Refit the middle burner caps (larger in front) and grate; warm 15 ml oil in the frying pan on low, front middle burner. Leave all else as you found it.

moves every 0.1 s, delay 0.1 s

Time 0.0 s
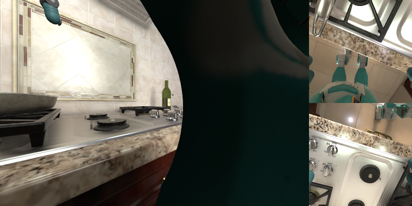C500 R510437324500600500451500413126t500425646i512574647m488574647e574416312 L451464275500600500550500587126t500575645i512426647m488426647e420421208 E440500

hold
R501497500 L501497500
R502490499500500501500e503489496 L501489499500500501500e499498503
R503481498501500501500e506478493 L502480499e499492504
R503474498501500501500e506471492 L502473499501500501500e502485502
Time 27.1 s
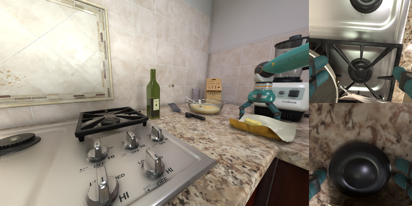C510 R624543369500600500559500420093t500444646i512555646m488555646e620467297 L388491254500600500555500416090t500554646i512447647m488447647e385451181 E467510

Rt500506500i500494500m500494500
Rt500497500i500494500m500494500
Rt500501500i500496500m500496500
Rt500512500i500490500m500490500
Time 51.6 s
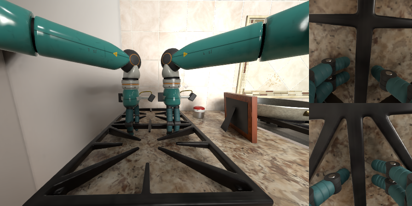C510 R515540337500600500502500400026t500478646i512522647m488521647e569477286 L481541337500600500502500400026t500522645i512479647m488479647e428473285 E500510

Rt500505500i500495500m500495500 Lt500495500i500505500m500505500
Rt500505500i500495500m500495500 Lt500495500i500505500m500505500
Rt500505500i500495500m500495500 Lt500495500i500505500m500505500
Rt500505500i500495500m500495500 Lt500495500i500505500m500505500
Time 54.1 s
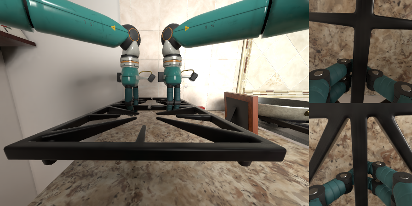C511 R515519337500600500503500400000t500492644i512505645m488504645e569465285 L481520337500600500502500400000t500505644i512497645m488497645e428462284 E500510

R500459498 L501458498
R500456498 L501456497
R499457497500499500500 L501457496500499500500
R499459497500498500500 L500459497
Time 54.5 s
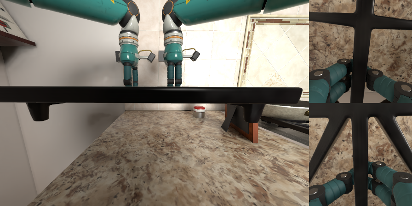C511 R515505337500600500503500400000t500492644i512505645m488504645e567458284 L481506337500600500502500400000t500505644i512497645m488497645e429456283 E500510

R499464498 L501465498500499500500
R499472498500499500500 L501473498501499500500
R500483498 L501484497501499500500
hold
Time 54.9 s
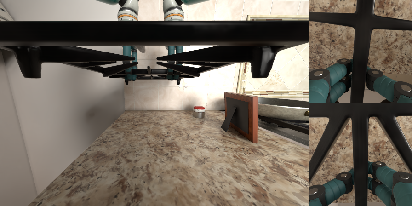C511 R515492337500600500505500400000t500492644i512505645m488504645e564452283 L481493337500600500503500400000t500505644i512497645m488497645e432450282 E500510

hold
hold
hold
R499493497
R499493497 B500498500
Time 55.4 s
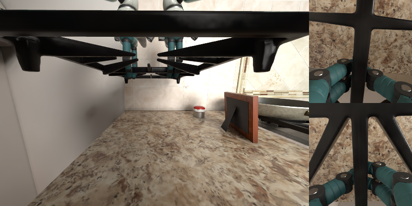C511 R515492338500600500505500400000t500492644i512505645m488504645e563451283 L481492337500600500504500400000t500505644i512497645m488497645e432449282 E500510

B500496500
L502493498500500500500 B500494500
L502493497 B501492500
B501491500
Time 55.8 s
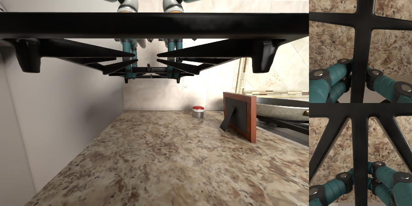C511 R515492338500600500505500400000t500492644i512505645m488504645e563451283 L481492337500600500504500400000t500505644i512497645m488497645e432449282 E500510

B501490500
L501494498 B500488500
B500487500
B501485500
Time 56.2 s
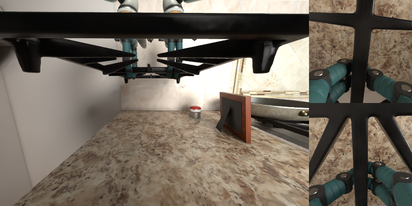C511 R515492338500600500505500400000t500492644i512505645m488504645e563451283 L481493337500600500504500400000t500505644i512497645m488496645e432449282 E500510

B501484500
B501482500
B501481500
B501479500
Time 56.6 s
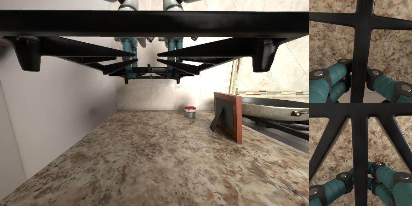C511 R515492338500600500505500400000t500492644i512505645m488504645e562451283 L481493337500600499504499400000t500505644i512497645m488497645e431449281 E500510

B501478500
B501476500
B502475500
B502474500
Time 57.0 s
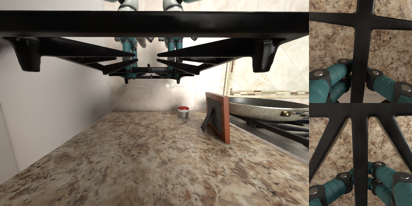C511 R515492338500600500505500400000t500492644i512505645m488504645e562451283 L481493337500600500504500400000t500505644i512497645m488497645e431449282 E500510

B501473500
B501472500
B502471499
B502469499
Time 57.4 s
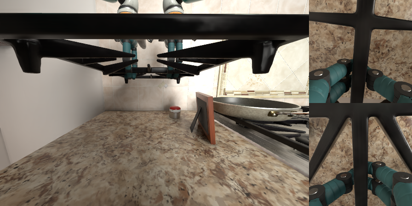C511 R515492338500600500505500400000t500492644i512505645m488504645e563451283 L481493337500600500504500400000t500505644i512497645m488497645e432449282 E500510

B501468500
B501467500
B502467500
B502466500
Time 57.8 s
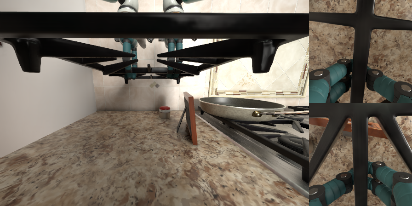C511 R515492338500600500505500400000t500492644i512505645m488504645e563451283 L481493337500600499504500400000t500505644i512497645m488497645e432449282 E500510

B502465500
B502464500
B502463500
B502462500
